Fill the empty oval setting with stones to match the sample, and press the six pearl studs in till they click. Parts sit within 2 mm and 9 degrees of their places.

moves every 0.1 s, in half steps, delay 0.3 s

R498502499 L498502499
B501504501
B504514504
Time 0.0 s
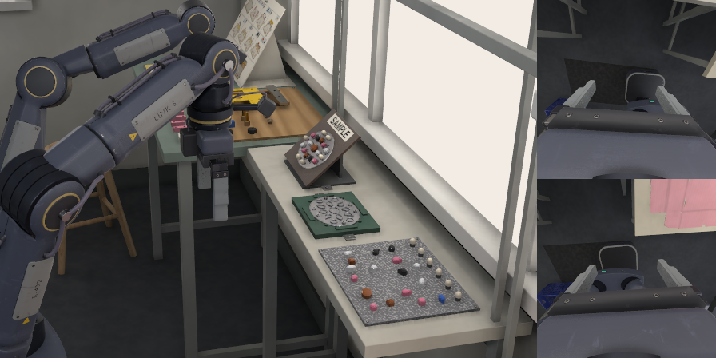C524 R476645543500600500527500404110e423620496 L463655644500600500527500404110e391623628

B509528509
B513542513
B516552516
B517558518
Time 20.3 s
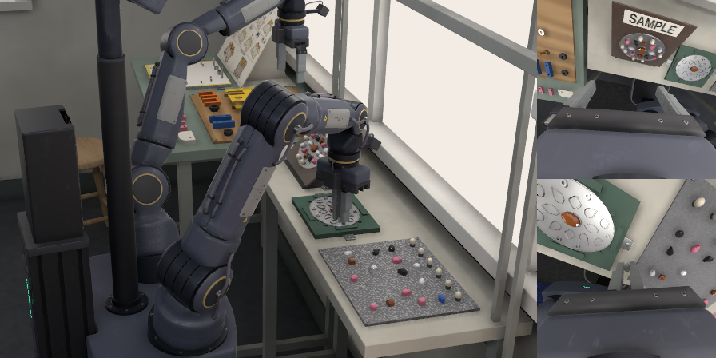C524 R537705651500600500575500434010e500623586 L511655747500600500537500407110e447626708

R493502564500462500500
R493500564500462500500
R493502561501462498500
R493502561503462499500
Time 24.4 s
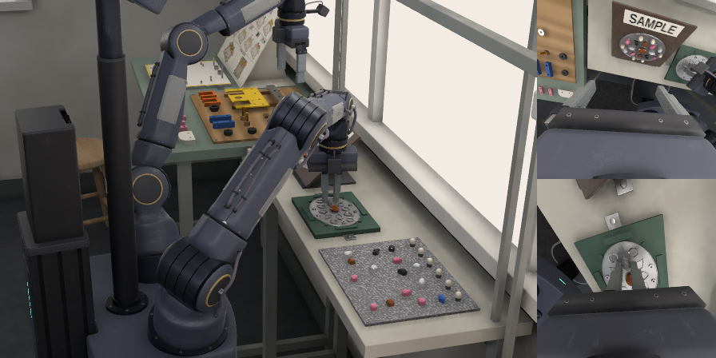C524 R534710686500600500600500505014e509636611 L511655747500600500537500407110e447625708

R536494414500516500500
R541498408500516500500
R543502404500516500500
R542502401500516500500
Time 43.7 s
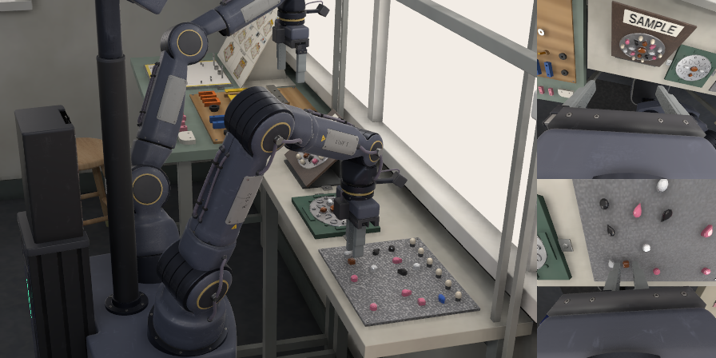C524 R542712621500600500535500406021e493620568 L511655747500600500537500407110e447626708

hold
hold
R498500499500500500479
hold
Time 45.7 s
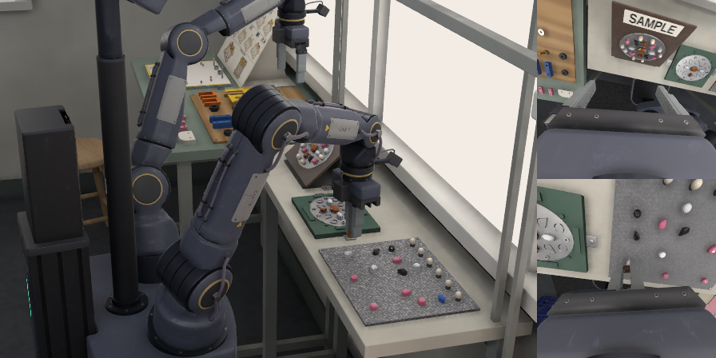C524 R543705636500600500552500415012e498622577 L511655747500600500537500407110e447626708

R500502599501472498500
R499502600500470500500
R499508593500472500500
R500514580501472498500
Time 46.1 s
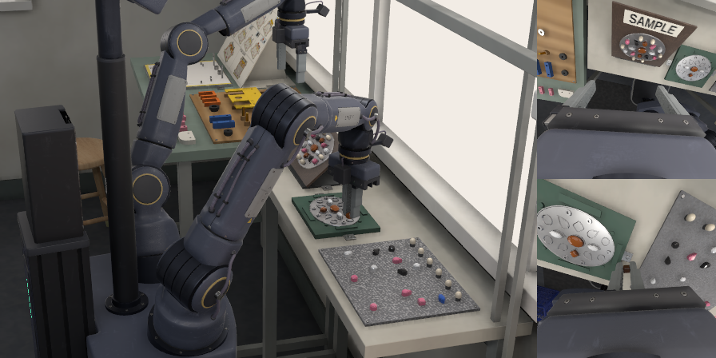C524 R543704655500600500567500426012e503625588 L511655747500600500537500407110e447626708

R499520563503476499500
R499524544503482499500
R500528523500490500500
R499526506500496500500
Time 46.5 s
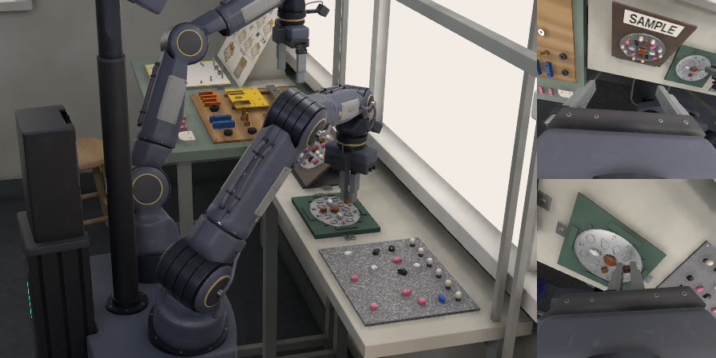C524 R543706675500600499581500441012e508632604 L511655747500600500537500407110e447626708

R498516499
R498506496
hold
hold
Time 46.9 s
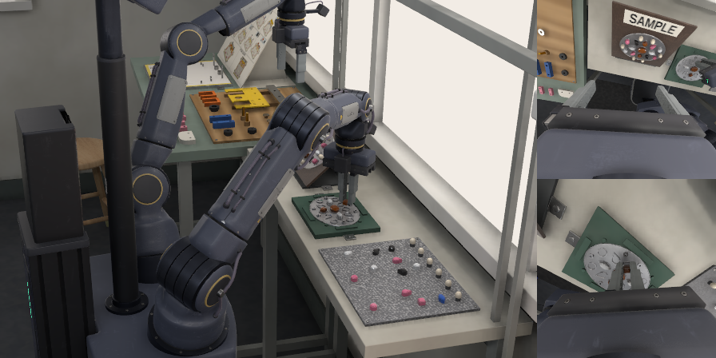C524 R543711681500600500586500449012e510637610 L511655747500600500537500407110e447626708

R500504496
R500506496
R499510494
R498512496
hold
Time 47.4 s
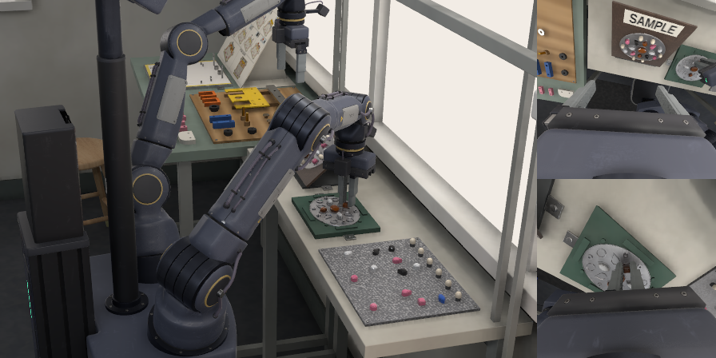C524 R543712681500600500586500448012e510637610 L511655747500600500537500407110e447626708

hold
hold
R499502497500500500510
R499502497500500500504
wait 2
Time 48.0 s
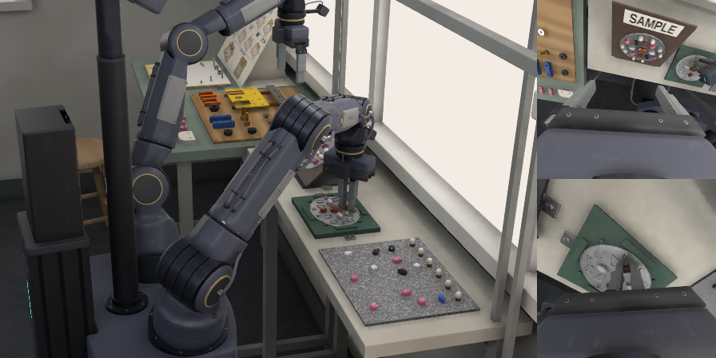C524 R543713681500600500586500448012e511637610 L511655747500600500537500407110e447626708

hold
hold
R497488498
R497468498
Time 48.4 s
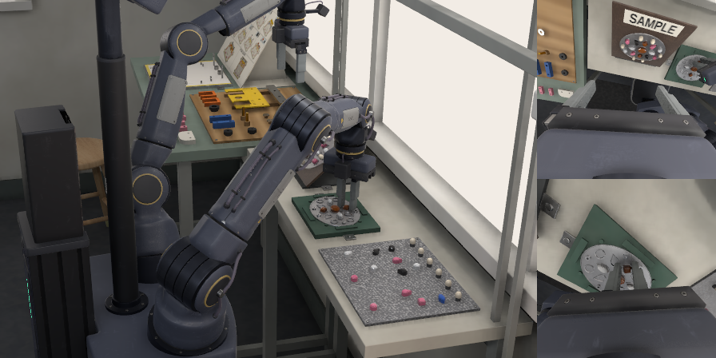C524 R544714681500600500586500448016e511637610 L511655747500600500537500407110e447626708

R500456488501504498509
R505462470501514498500
R512476446500524500500
R517488426500530500500
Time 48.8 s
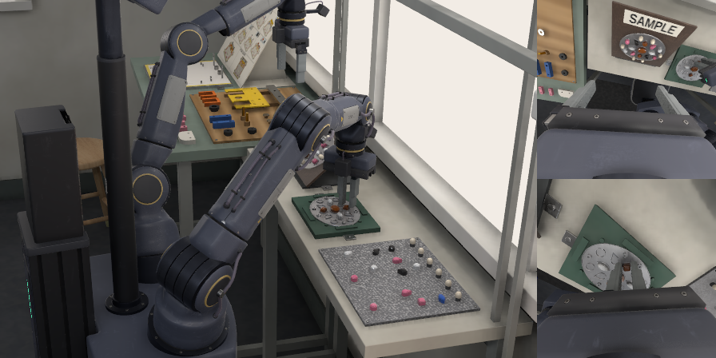C524 R544709681500600500586500448016e510635609 L511655747500600500537500407110e447626708

R522496408500532500500
R523502399500532500500
R526506394500534500500
R525506395500534500500
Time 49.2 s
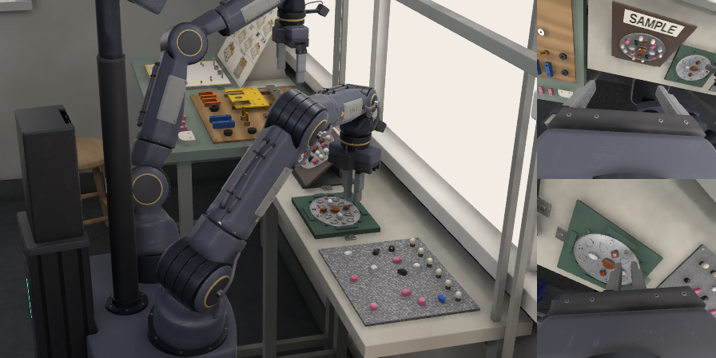C524 R546705671500600500577500436016e508631602 L511655747500600500537500407110e447626708

R524508397500534500500
R520512407500532500500
R517518423499528502500
R513524440499524502500
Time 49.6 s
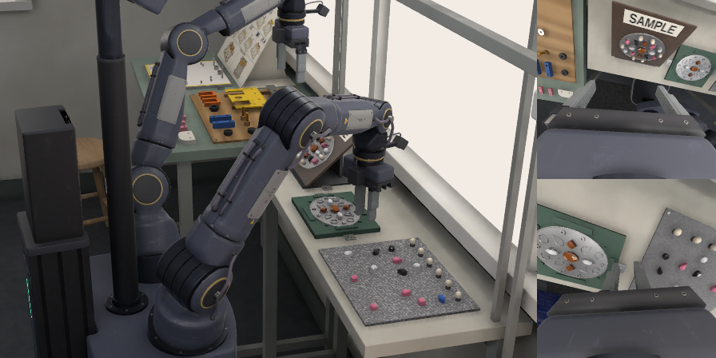C524 R552706647500600500557500418025e504625584 L511655747500600500537500407110e447626708

R507520462500518500500
hold
hold
hold
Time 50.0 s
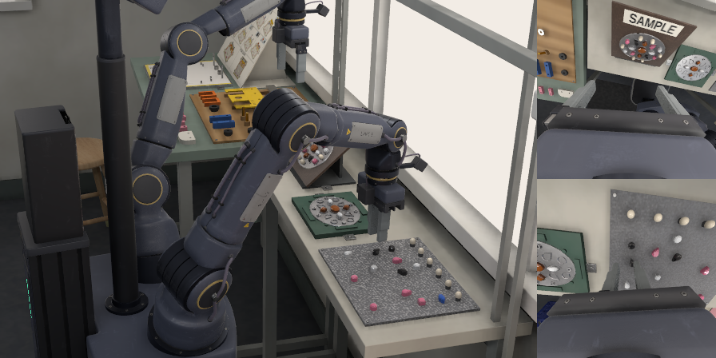C524 R556709634500600500541500409025e503624579 L511655747500600500537500407110e447626708

hold
hold
hold
hold
